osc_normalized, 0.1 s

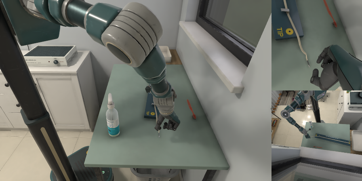R 319 -453 51, -37 5 -93, 92 -11 -37, 8, tips 17 30 106, 18 64 108, 6 43 75, -10 40 66, -22 39 59. Base. Camera -97 -766 638, 52 62 -58, 76 -64 -1

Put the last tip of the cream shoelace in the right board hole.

[0.007, 0.008, 0.008, -0.002, 0.003, 0.128, 0.84, 0.000, 0.000, 0.000, 0.000, 0.000, 0.000, 0.000, 0.000, 0.000, 0.000, 0.000, 0.000, 0.000, 0.000, 0.000, 0.000, 0.000, 0.000]
